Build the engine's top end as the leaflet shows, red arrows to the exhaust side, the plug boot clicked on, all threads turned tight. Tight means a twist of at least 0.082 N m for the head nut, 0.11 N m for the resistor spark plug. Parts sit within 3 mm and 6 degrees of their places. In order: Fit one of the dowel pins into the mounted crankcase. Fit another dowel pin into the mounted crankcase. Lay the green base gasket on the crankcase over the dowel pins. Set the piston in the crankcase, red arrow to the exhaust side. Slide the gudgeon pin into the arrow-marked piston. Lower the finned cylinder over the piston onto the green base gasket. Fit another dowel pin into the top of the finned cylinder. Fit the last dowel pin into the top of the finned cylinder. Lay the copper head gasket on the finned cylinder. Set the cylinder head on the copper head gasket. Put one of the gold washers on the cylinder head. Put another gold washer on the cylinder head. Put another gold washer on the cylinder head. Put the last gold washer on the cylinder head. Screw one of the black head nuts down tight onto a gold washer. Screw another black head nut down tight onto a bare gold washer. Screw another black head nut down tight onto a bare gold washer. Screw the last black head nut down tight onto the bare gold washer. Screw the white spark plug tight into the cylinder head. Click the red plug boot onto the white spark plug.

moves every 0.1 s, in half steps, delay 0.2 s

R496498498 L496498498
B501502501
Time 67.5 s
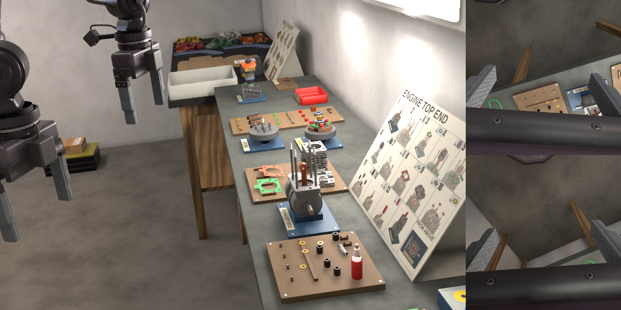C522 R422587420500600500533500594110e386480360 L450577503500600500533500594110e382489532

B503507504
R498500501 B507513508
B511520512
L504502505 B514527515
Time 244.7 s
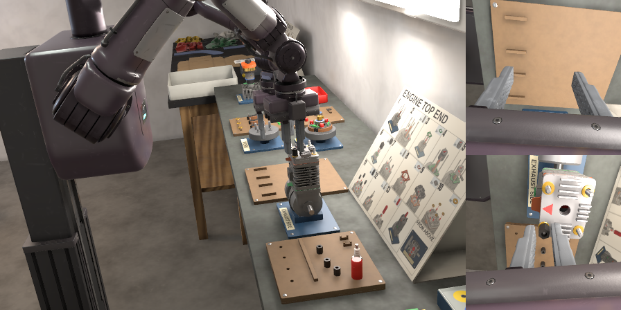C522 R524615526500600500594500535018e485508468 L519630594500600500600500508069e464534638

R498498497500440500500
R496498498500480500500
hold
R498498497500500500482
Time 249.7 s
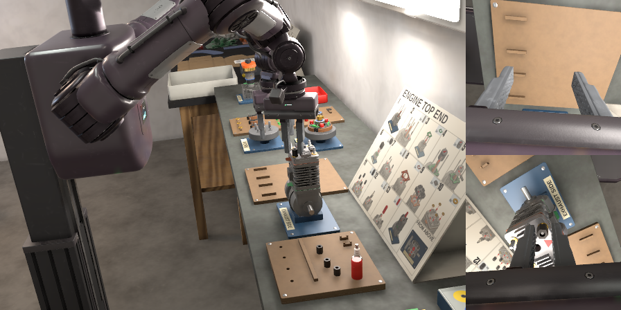C522 R524615526500600500403500523018e495521460 L519630594500600500600500508069e464534638

R498498497500396500500
R498498497500396500500e484478515
R499500498500394500500
R499498498500394500500e482476519
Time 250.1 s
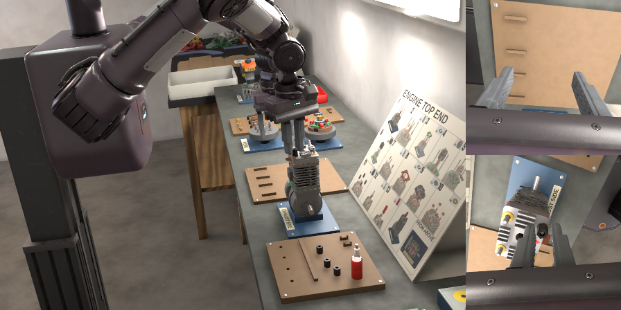C522 R524615526500600500416500445018e492516462 L519630594500600500600500508069e464534638

R498498497500396500500
R498498497500396500500
R498500497500394500500
R499500498502394499500e494494509
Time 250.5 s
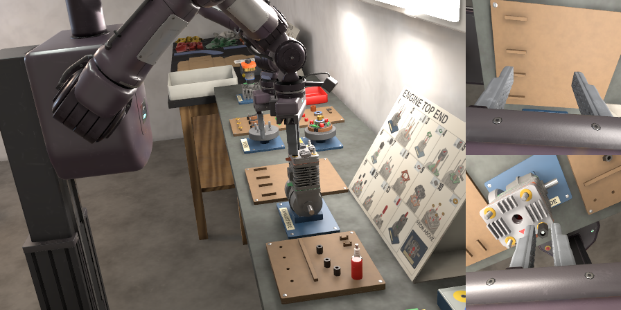C522 R524615526500600499482500402018e487511466 L519630594500600500600500508069e464534638

R499498498502396499500e503504500
R498498497500396500500e506506501
R498498497500394500500
R497498500500394500500e502502506
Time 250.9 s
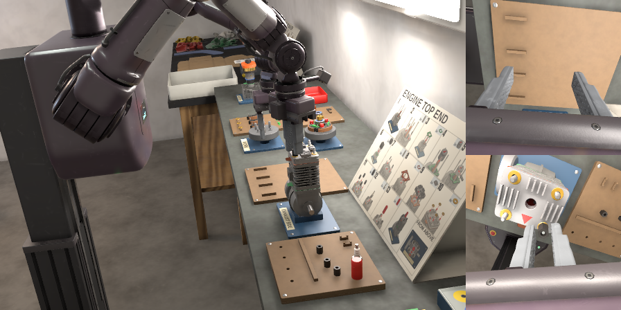C522 R524615526501600500558500419018e485508467 L519630594500600500600500508069e464534638

R496498498500396500500e507510500
R498500497500396500500e502504503
R498500497500394500500e504502505
R499498498500394500500e502500506
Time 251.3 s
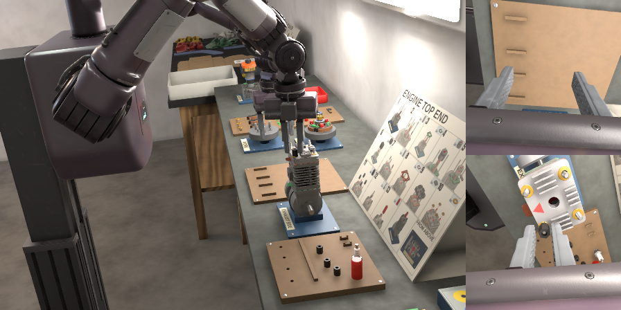C522 R524615526500600500599500485018e485508467 L519630594500600500600500508069e464534638

R499498498500394500500e502502506
R498498497500394500500e504506502
R498498497500402500500
R499500498500440500500
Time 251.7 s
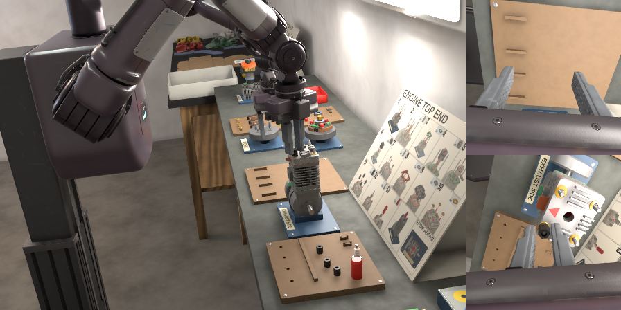C522 R524615526500600500579500562018e485508468 L519630594500600500600500508069e464534638

hold
hold
R498498497500500500482
hold
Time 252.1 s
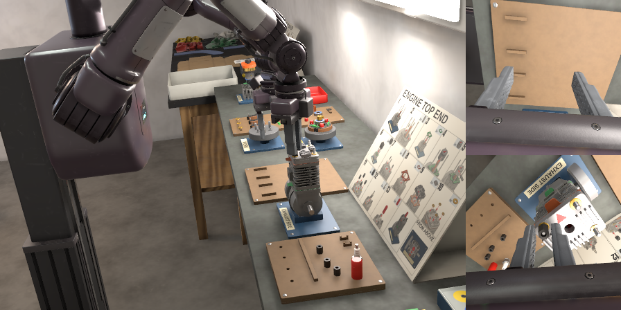C522 R524615526500600500551500586018e484507469 L519630594500600500600500508069e464534638

hold
hold
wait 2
R498500497500508500500
R498500497500544500500
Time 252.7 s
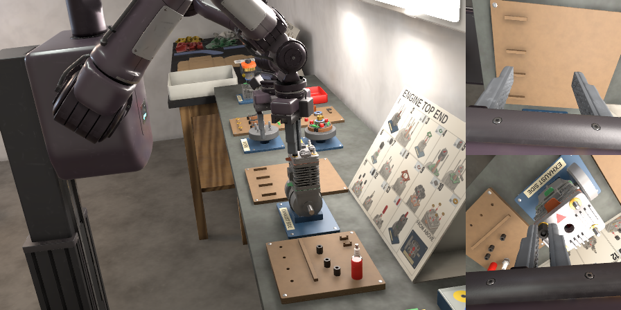C522 R524615526500600500551500586011e484507469 L519630594500600500600500508069e464534638

R498500497500584500500
R498500497500602500500
R498498497500606500500
R498498497502606499500
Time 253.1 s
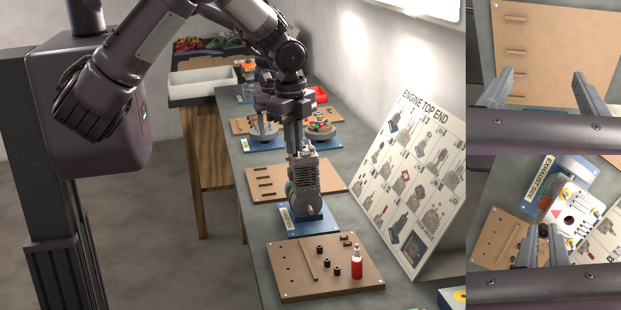C522 R524615526500600500582500557011e486509467 L519630594500600500600500508069e464534638

R498498497502604499500
R498498497500604500500
R496498498500606500500
R496498498500606500500
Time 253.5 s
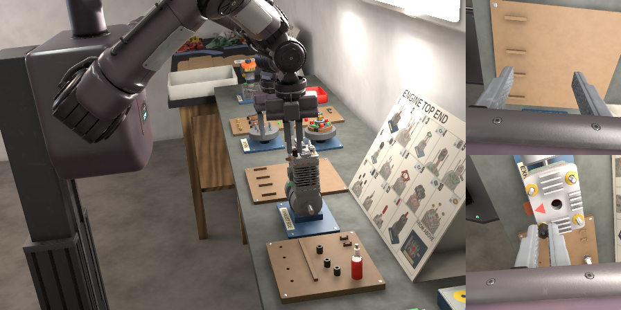C522 R524615526500600500598500480011e491515463 L519630594500600500600500508069e464534638

R496498498500604500500e515522493
R496498498502604499500
R495498496502606499500
R495498496500606500500e510518497
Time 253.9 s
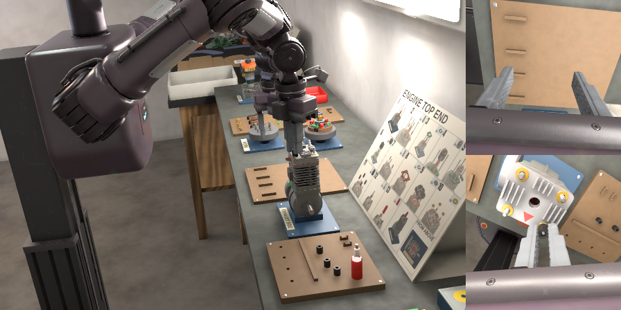C522 R524615526500600500553500415011e495521460 L519630594500600500600500508069e464534638

R496498498501604502500e502504503
R496498498501604502500
R496498498500606500500e501502504
R496498498500606500500e499498506
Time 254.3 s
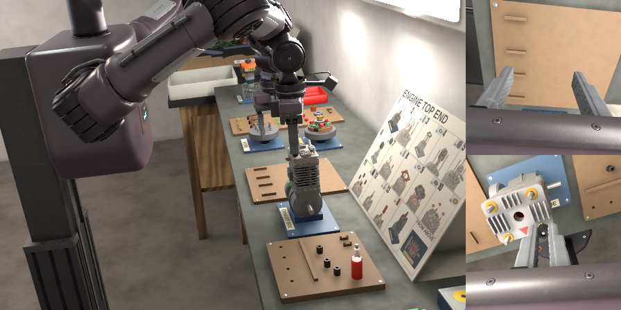C522 R524615526500600500476500403011e496524459 L519630594500600500600500508069e464534638

R496498498500604500500e499496506
R496498498500604500500e502502503
R496498498500606500500e500498503
R496498498502606499500e501502502
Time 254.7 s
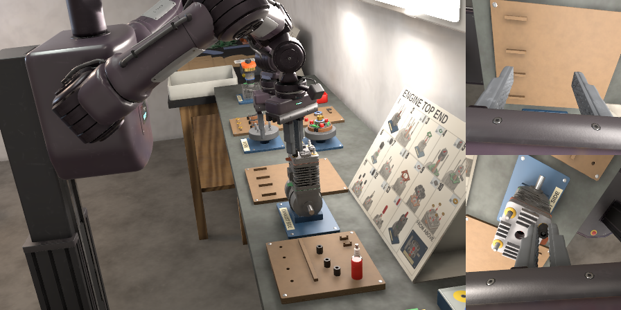C522 R524615526500600500413500450011e496524459 L519630594500600500600500508069e464534638

R496498498502606499500e501504502
R496498498500606500500e502504503
R496498498501606502500e501500504
R496498498503606500500e501502502
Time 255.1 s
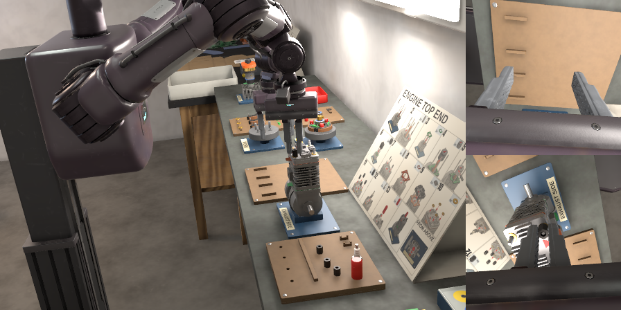C522 R524615526501600500404501528011e496524459 L519630594500600500600500508069e464534638

R496498498500600500500
R496498498500564500500
hold
hold
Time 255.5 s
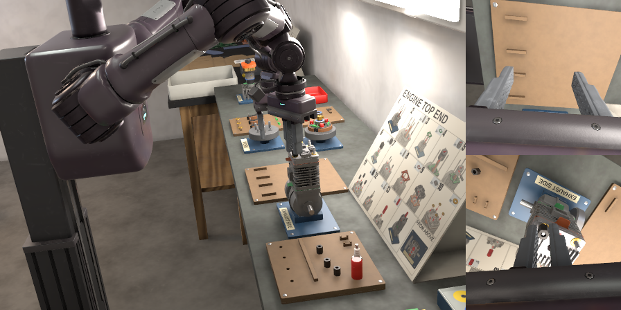C522 R524615526500600500447501585013e497525459 L519630594500600500600500508069e464534638

R498498497500502500500
R498498497500502500510
R498498497500502500505
hold
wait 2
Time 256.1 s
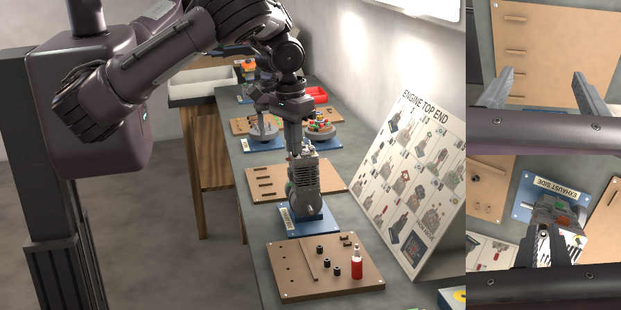C522 R524615526500600500451500587013e497526458 L519630594500600500600500508069e464534638

hold
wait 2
R499474496500496500500e488478501
R499452488500486500504e474456499
R503460468500454500500e469456483
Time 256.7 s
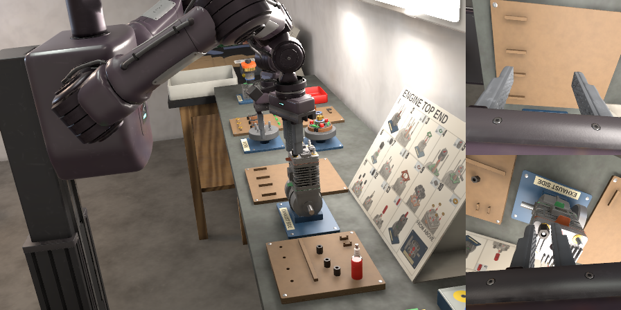C522 R524615526500600500451500587018e497526458 L519630594500600500600500508069e464534638

R506484448500422500500e474472469
R508516444500408500500e484488469
R508540448500404500500e495500476
R508552451500402500500e499504483
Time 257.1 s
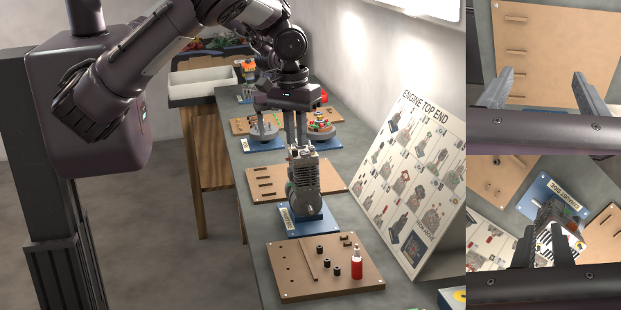C522 R525608518500600500419500559021e491517455 L519630594500600500600500508069e464534638

R506556455500400500500e503510485
R504556456500400500500e513528478
R503556455500402500500e520546467
R506556452499402498500e519552463
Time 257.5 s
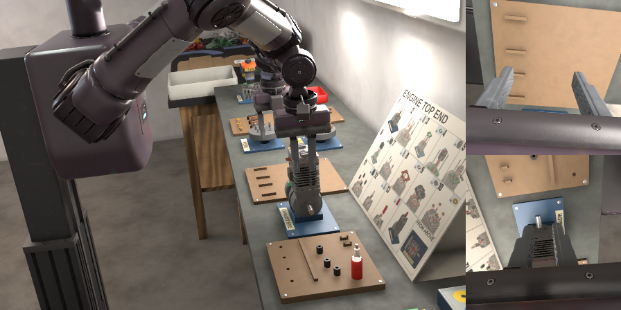C522 R527620508500600500401500488022e490517449 L519630594500600500600500508069e464534638

R508556454499402498500e518556464
R506554455500402500500e513552465
R506554455500402500500e510550467
R504554456500406500500e508552471
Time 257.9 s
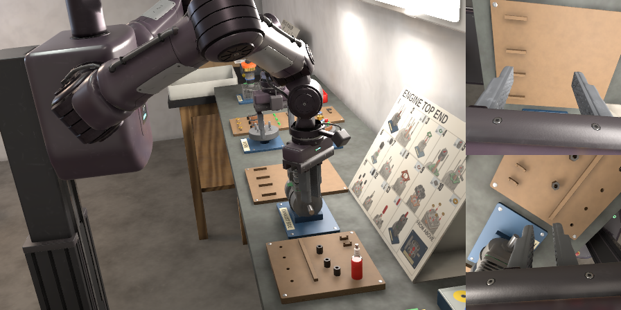C522 R529633498500600500436500424022e494528441 L519630594500600500600500508069e464534638

R504554462500416500500e506542478
R502550476500446497500
R500542490500476497500
R499522498
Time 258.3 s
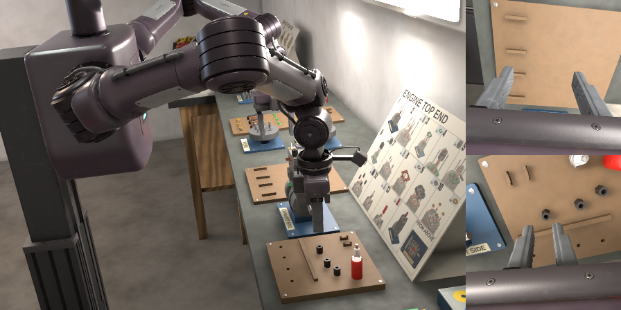C522 R530645489500600500496500400022e495538434 L519630594500600500600500508069e464534638

hold
R497498500500500500500
hold
R497502500
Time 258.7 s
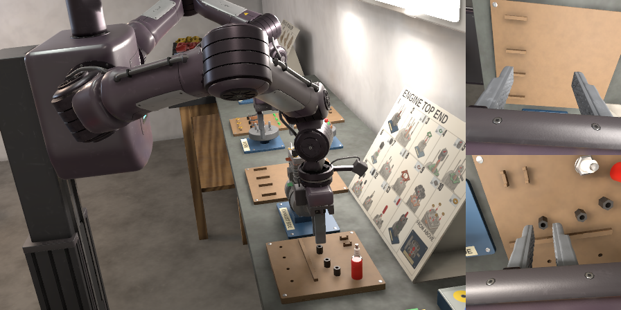C522 R530650489500600500502500400022e496541434 L519630594500600500600500508069e464534638

R497516500e507520502
R497530500e509538498
R497530500
R499520498
R497510500
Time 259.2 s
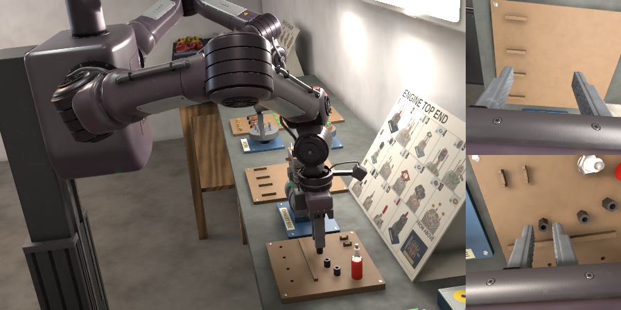C522 R530653489500600500502500400022e497545434 L519630594500600500600500508069e464534638

hold
hold
R499498498500500500479
hold
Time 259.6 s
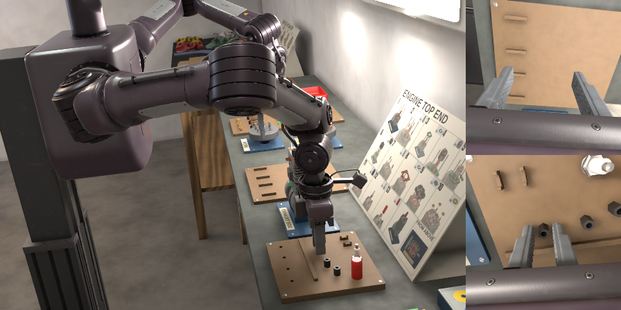C522 R530656489500600500502500400022e498547434 L519630594500600500600500508069e464534638

hold
hold
hold
hold
hold
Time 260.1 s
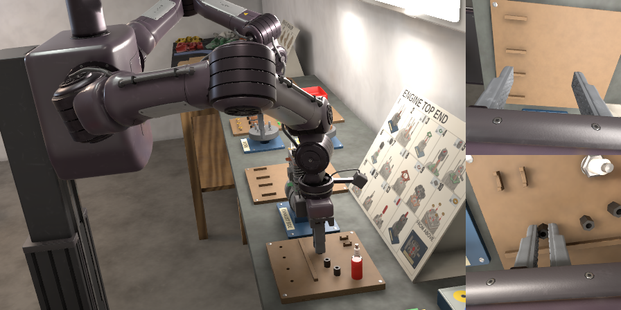C522 R530656489500600500502500400012e498547434 L519630594500600500600500508069e464534638

hold
R498474501500496500500
R498448507500486500500
R499432521500456500500
R500426540500428500500
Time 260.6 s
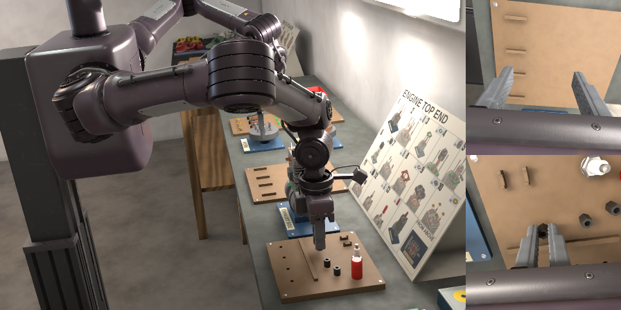C522 R531652489500600500504500400011e497546434 L519630594500600500600500508069e464534638

R502422549500412500500
R502422552500406500500e498440550
R502420552500404500500
R502420552500404500500
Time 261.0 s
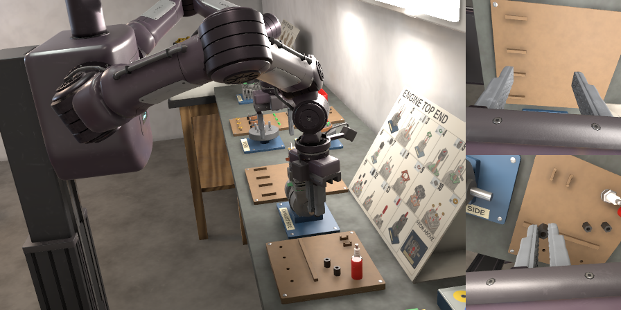C522 R531636498500600500557500418011e496536439 L519630594500600500600500508069e464534638

R502420552500404500500
R502422552500404500500
R501428554500404500500
R502436559500404500500e479454569
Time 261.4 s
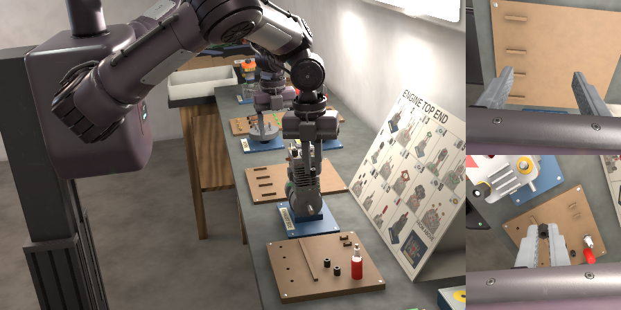C522 R532619510500600500597500478011e494523449 L519630594500600500600500508069e464534638

R504450568500404500500
R504466578500404500500
R503484580500408500500
R504500575500418500500
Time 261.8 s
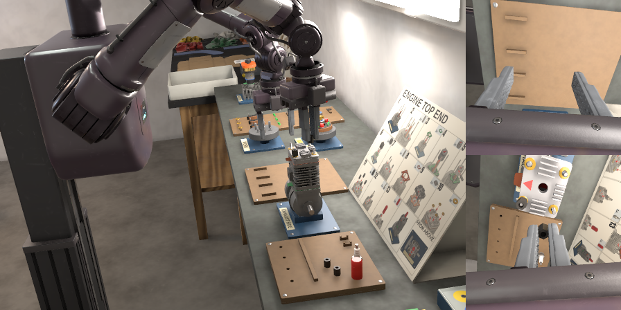C522 R533606525500600500587500549011e489513463 L519630594500600500600500508069e464534638

R502520549500446500500
R500532520502476499500
R498522501
R498506494
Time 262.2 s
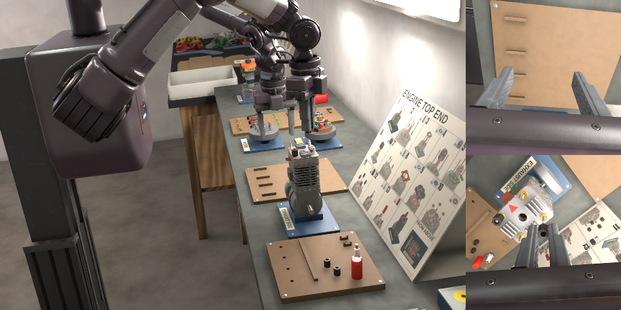C522 R534608539500600499552501585011e488512479 L519630595500600500600500508069e464534638

hold
R496498498500500500500
R497500500
R499504498
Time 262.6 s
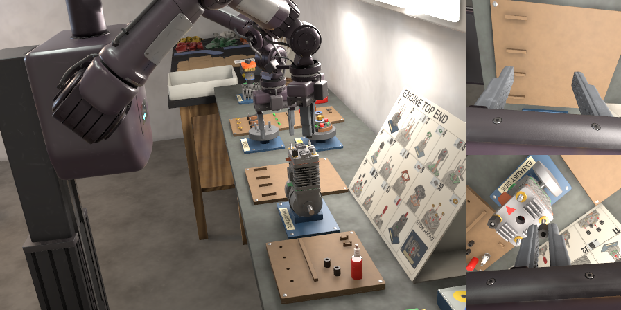C522 R534610539500600500551500586011e489513479 L519630594500600500600500508069e464534637

R498508497
R498510497
R498510497
hold
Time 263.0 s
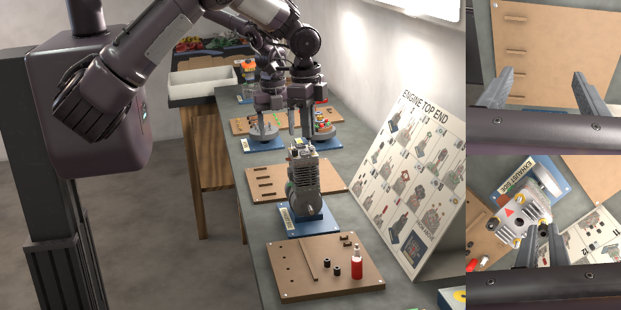C522 R534611539500600500551500586011e489514480 L519630594500600500600500508069e464534638

hold
hold
R496506498
R496512498500506500500
R497510500501544502500
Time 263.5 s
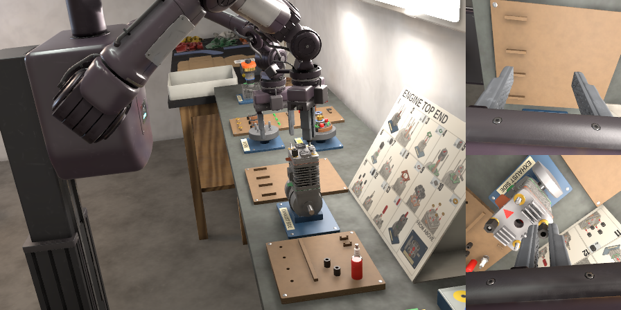C522 R534612539500600500551500586011e490514480 L519630594500600500600500508069e464534638

R497502500501584502500
R497500500502602499500
R497500500502606499500
R497500500500606500500
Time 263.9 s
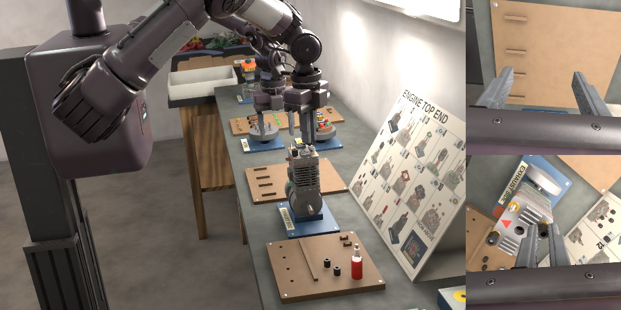C522 R534614539500600500576500565011e492518479 L519630594500600500600500508069e464534638

R497500500500606500500
R497500500502606499500
R497500500502606499500e513522498
R497500500500606500500e505510504
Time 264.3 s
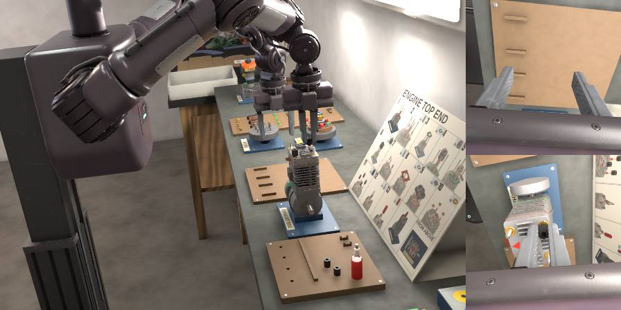C522 R534614539500600499600500490011e496523476 L519630594500600500600500508069e464534638

R497500500502606499500e502506503
R497498500502606499500e504508502
R497498500500606500500e501504504
R497498500500606500500e498498507
